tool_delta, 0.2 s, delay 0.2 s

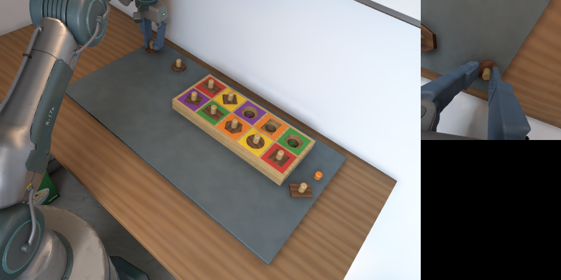R -149 625 906, 0 100 0, -86 0 51, 23. Base. Camera 659, 7 78 63, 100 -9 0

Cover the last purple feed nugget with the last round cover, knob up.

R500500489500500500489 B500500500
